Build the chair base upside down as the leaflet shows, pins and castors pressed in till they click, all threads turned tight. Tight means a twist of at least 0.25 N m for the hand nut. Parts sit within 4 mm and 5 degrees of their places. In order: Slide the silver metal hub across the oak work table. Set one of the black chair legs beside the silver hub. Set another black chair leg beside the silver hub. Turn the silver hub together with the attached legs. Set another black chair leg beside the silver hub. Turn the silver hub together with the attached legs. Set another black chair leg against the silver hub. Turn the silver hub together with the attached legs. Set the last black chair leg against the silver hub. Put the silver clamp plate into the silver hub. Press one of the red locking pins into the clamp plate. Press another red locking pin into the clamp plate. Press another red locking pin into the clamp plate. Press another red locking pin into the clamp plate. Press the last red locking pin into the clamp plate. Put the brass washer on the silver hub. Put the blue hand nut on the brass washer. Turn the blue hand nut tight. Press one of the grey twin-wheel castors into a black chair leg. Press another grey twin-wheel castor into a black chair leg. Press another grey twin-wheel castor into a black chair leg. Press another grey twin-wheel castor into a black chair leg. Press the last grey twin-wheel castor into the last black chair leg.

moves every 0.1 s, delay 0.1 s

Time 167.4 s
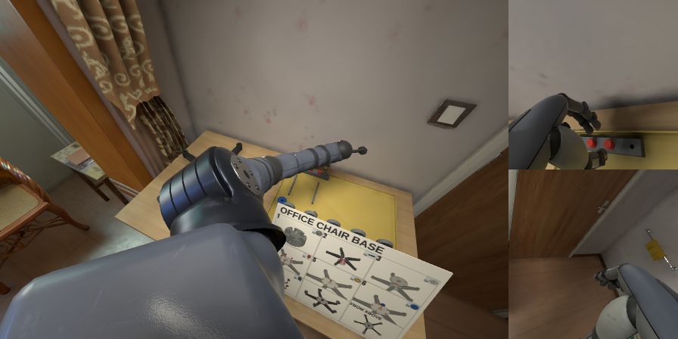C548 R621559191500600500595500531096t515488623i521606624m504606625r487607622l472604602e549505119 L580667406500600500508500400028t515475624i523432625m507432625r490460566l479461560e510607345 E572548

L500517499
L500509500
hold
hold
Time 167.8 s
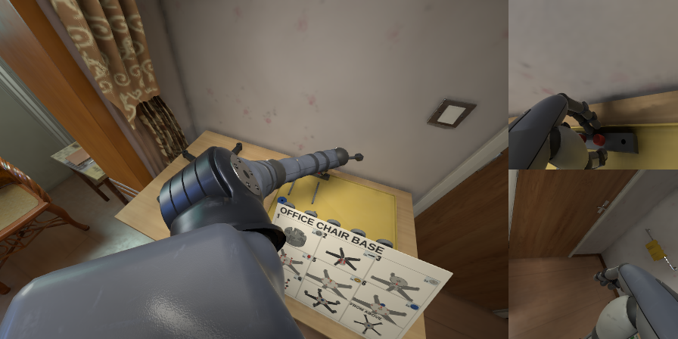C548 R621559191500600500595500531096t515488623i521606624m504606625r487607622l472604602e549505119 L580673406500600500507500400028t515475624i523432625m507432625r490460566l479461560e511607344 E572548

hold
Lt500495500i500503501m500505500
hold
Lt500495500i500504500m500505500
Lt500495500i500506500m500505500
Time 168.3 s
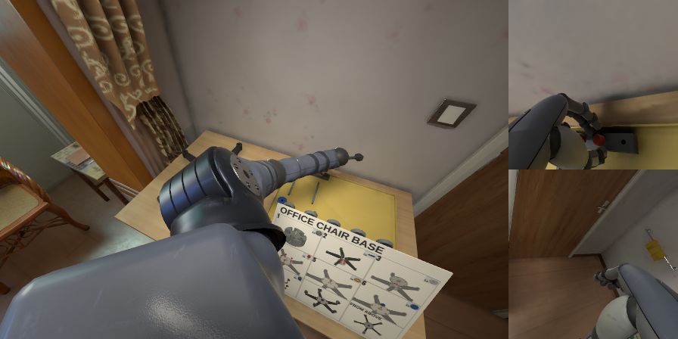C548 R621559191500600500595500531096t515488623i521606624m504606625r487607622l472604602e549505119 L580673406500600500507500400021t515471625i523434626m507436625r490460566l479461560e512607344 E572548

Lt500496500i500506500m500505500
Lt500495500i500505500m500505500
Lt500495500i500506500m500505500
Lt500500499i500506500m500501500
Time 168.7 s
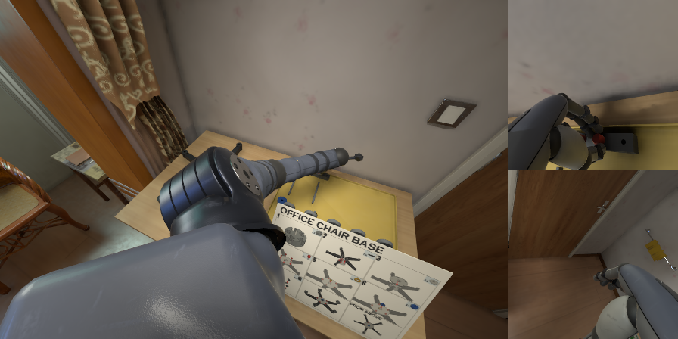C548 R621559191500600500595500531096t515488623i521606624m504606625r487607622l472604602e549505119 L580673406500600500507500400011t515467625i524441626m507441626r490460566l479461560e512607344 E572548

Lt500500499
Lt501491497i499503498m499504498r500500499l500499499
Lt502484495i499504497m499506497r500500497l501500497
Lt501488497i499502498m500504498
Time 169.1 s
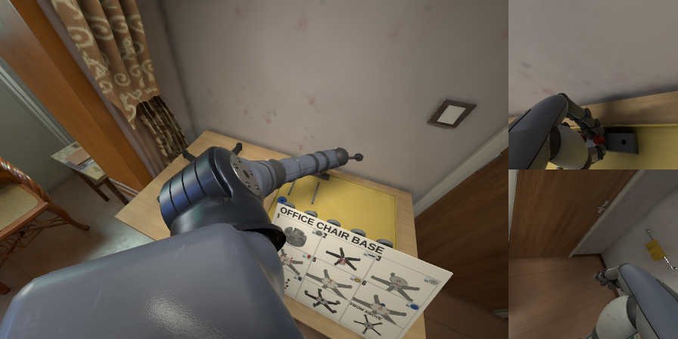C548 R621559191500600500595500531096t515488623i521606624m504606625r487607622l472604602e549505119 L580673406500600500507500400009t515467624i524443626m506442625r490460566l478461559e512607344 E572548

L500492499t501489497i499505498m500505498r500500497l501499497
L499479500t501488497i499506498m500506498r500500497l501500497
L490467503500498500500t501487497i499507498e481494514
L474462507499495500500t501487496m499507497r500500497l500500498
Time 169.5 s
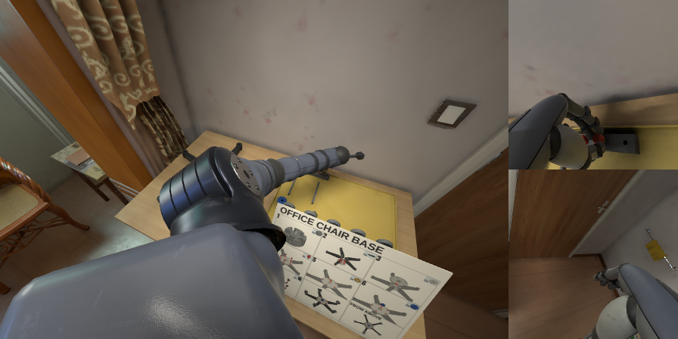C548 R621559191500600500595500531096t515488623i521606624m504606625r487607622l472604602e549505119 L580669406500600500507500400008t515465624i524442625m506442625r490460562l479460556e510607345 E572548

L457467510499493500500t501486496i498508498r500499497l500500498
L444479513500490500500t501484495i498508497m499508496l500500498
L438491513500489500500t502483494i498509496m500509496r500499498l500499498
L437497512499488500500r500499498
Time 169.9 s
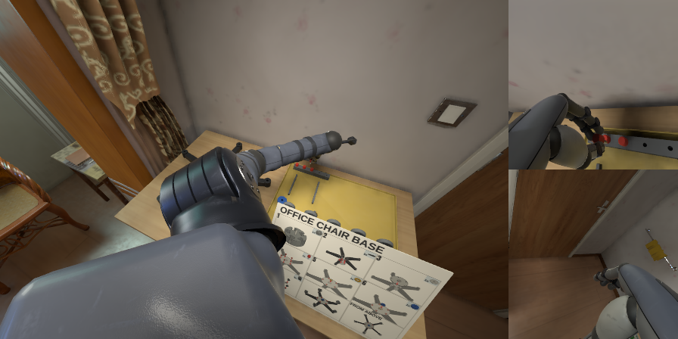C548 R621559191500600500595500531096t515488623i521606624m504606625r487607622l472604602e549505119 L564655410500600500517500402007t515465624i524443626m506442625r490460559l479461553e494604352 E572548

L436499509499487500500l500499499
L436499503500487501500r500499499l500499499e451487502
L436499497500487501500
L436500493500486500500
